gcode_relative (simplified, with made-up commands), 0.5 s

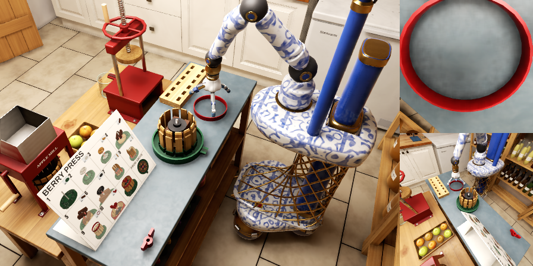R 430 50 55, 1 -1 -100, 51 -86 1, 142, tips 0 -108 128, 93 54 131, -94 54 130. Base. Camera -34 1184 1164, 28 -61 -74, -90 -43 1

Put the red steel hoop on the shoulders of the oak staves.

G91 G1 X-0.7 Y1.0 Z-29.3
M100 (thumb) 0.0 15.3 11.8
M100 (index) -12.9 -7.7 10.4
M100 (middle) 12.7 -7.7 10.2
